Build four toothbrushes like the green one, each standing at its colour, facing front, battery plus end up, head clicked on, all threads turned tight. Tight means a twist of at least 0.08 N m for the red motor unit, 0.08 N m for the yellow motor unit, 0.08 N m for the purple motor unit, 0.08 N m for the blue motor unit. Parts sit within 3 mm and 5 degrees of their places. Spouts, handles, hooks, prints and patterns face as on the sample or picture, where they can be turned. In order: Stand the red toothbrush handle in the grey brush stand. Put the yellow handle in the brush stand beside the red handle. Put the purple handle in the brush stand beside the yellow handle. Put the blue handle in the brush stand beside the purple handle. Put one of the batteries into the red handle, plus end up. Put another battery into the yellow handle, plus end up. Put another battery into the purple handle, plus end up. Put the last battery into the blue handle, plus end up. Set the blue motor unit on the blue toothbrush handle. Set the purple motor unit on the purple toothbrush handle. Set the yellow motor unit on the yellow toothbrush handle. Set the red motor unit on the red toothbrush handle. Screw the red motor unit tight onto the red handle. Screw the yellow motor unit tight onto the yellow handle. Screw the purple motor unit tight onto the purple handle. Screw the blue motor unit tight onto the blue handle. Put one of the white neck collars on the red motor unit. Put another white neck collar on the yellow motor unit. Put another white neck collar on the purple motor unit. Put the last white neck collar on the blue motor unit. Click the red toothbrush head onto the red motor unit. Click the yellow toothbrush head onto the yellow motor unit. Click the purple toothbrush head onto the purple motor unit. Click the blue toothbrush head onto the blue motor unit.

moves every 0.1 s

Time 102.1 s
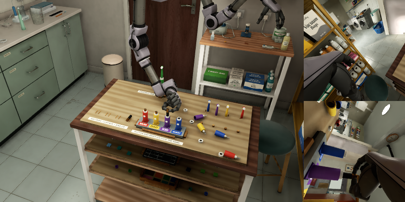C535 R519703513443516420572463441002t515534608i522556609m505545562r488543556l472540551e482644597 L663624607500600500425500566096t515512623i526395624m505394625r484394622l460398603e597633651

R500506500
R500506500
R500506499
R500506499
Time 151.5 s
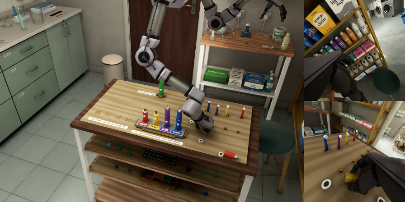C535 R566730514489594534599509508013t515527625i522566626m505543574r489540566l473538559e494636531 L677624633500600500406500535096t515512623i526395624m505394625r484394622l460398603e600633650

R500503500t501514496i499488496m500500497r500500497l500500498
Rt502523491i498480491
Rt502524491i498480491m500500497r500500497l500500497
Rt503525491i498478491m500500497r500500497
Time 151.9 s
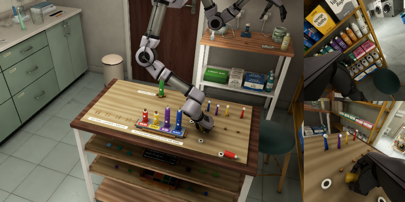C535 R566731514489594533599509508010t514529623i522564624m505543570r489540562l473538556e494636532 L677624633500600500406500535096t515512623i526395624m505394625r484394622l460398603e600633650

Ri498478492m500500497l500500498
Rt504524492m500500497r500500497l500500498
Rm500500497l500500498
R500499499m500500497r500501497l500501498
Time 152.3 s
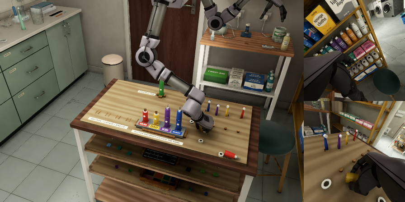C535 R567731514489594533599509508010t514529624i522564625m505543566r489541559l473538554e494636532 L677624633500600500406500535096t515512623i526395624m505394625r484394622l460398603e600633650

R500491499
R499481500499500500500t505524492m500501498r500501498l500501498
R496472502494502503500
R492468504488504506500
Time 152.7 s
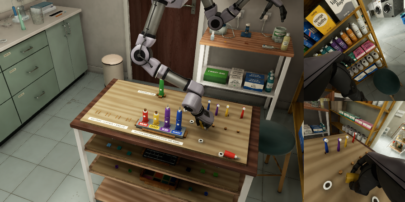C535 R565722514487595528599512506010t512530623i522564625m505544564r488542557l472539552e489634532 L677624633500600500406500535096t515512623i526395624m505394625r484394622l460398603e600633650

R489467505484505507500t507523492m500501499r500501499l500501499
R485468505482506507500
R483470504482506506500
R481472505482505506500
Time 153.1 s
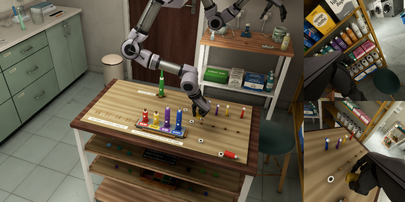C535 R559709515480598505598521493010t513530623i522565625m505545563r488543556l472540551e477631543 L677624633500600500406500535096t515512623i526395624m505394625r484394622l460398603e600633650

R480474505482505505500
R479477505482505504500t507523492i498477490
R477478505481505504500
R477478505481504504500
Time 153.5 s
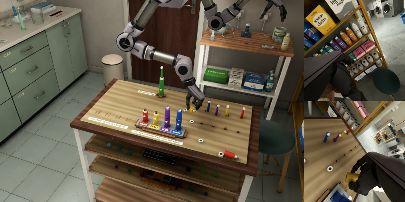C535 R550699516474595482595523481010t514530624i522564625m505545563r488543556l472540551e470628560 L677624633500600500406500535096t515512623i526395624m505394625r484394622l460398603e600633650

R476479506481504503500
R476482505481503502500
R475483506480503501500
R474484506480502500500
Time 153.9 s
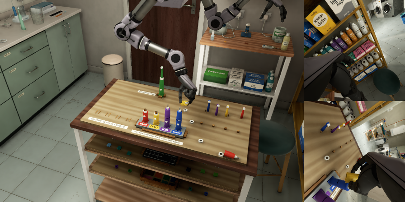C535 R540691517470586458594518470010t514530624i522564625m505545563r488543556l472540551e466621580 L677624633500600500406500535096t515512623i526395624m505394625r484394622l460398603e600633650

R473485506480502500500
R472487505481501499500
R471489506481500498500
R468491506481499498500
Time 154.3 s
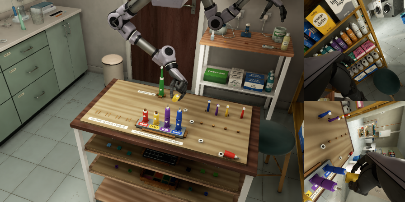C535 R528685519471572437593508465010t514530624i522564625m505545563r488543556l472540551e458610587 L677624633500600500406500535096t515512623i526395624m505394625r484394622l460398603e600633650

R466495507480498497500
R466499506480498496500
R464506506481497496500
R466514505481497496500
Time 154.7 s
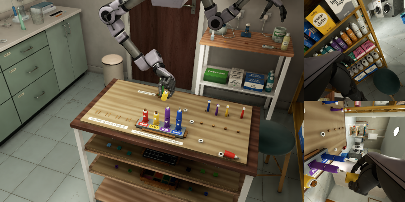C535 R514684521476553419595494468010t514530624i522564625m505545563r488543556l472540551e449601580 L677624633500600500406500535096t515512623i526395624m505394625r484394622l460398603e600633650

R470525504482495495500
R479533503484493494500t507524492
R486537502486493494500
R492534502489494495500
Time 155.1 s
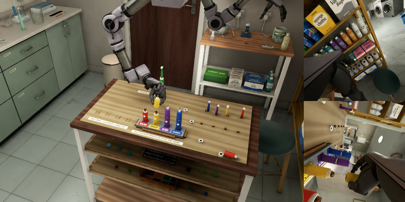C535 R507697521488534407596480480011t515529624i522564625m505545563r488543556l472540551e453609574 L677624633500600500406500535096t515512623i526395624m505394625r484394622l460398603e600633650

R497523501494496497500
R499512501497498499500
R500504500
hold
